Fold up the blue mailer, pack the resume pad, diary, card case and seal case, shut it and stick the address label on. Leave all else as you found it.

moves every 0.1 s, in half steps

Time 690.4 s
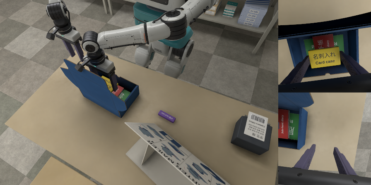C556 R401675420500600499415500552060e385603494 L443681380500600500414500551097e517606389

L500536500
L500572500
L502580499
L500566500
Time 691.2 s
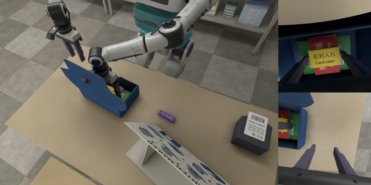C556 R401675420500600499415500552060e385603494 L443700380500600500414500551112e516616389

hold
hold
hold
L500464500
L502430499e507458496
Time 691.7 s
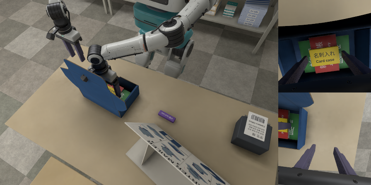C556 R401675420500600499415500552060e385603494 L443695380500600500414500551112e516615389

L512416492e521446492
Re502490499 L529422485
L547446476
L564476471502502499500
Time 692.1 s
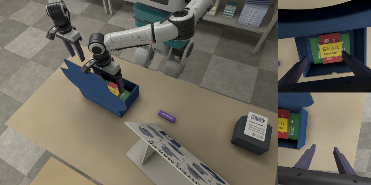C556 R401675420500600499415501552060e385602494 L449681377500600499414500551112e523604385

L581492464
L593494462
L598496463
L594498464
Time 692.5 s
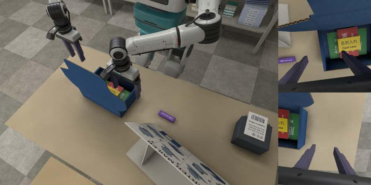C556 R401675420500600499415501552060e385602494 L471679367500600500415500552112e543602379

L588502466501502498500
L582506468
L578512469500502500500
L576516469e569502501
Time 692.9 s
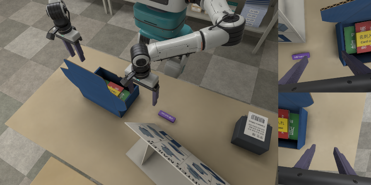C556 R401675420500600499415501552060e385602494 L489681360499600500415500553112e561603377

L576522469
L575528470
L573534470501502498500
L571536471
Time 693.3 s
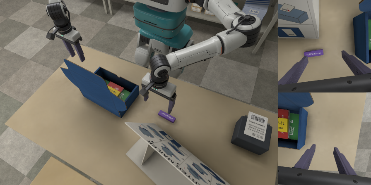C556 R401675420500600499415501552060e385602494 L504687354500600500416500554112e574606378

L569540472
L564538475
L539524484
L513508494
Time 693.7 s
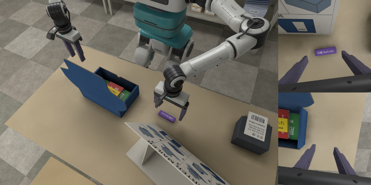C556 R401675420500600499415500552060e385602494 L517694349500600501416500554112e583610380

hold
hold
L493534498
L487564498
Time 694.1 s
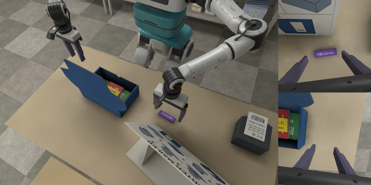C556 R401675420500600499415500552060e385602494 L516697349500600500416500554112e582611379

L491560498e482514495
L498536499e493508498
L500514500e500508500
Le502500501
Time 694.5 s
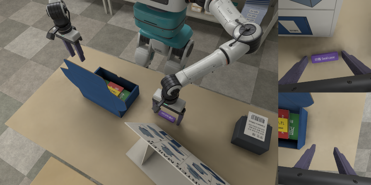C556 R401675420500600499415500552060e385602494 L515706349500600501416500554112e579614378

hold
L498500501498500501468
hold
hold
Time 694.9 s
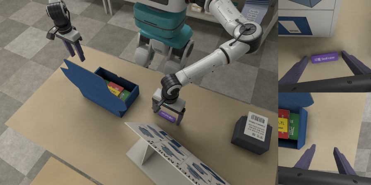C556 R401675420500600499415500552060e385602494 L515706349500600500416500554112e579614378

hold
hold
hold
hold
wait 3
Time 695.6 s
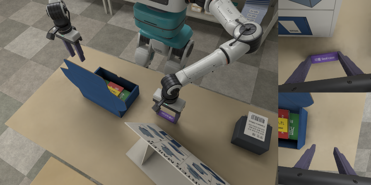C556 R401675420500600499415500552060e385602494 L515706349500600500416500554084e579614378

L498458501
L495418504
L487412506
L480428510502498499500
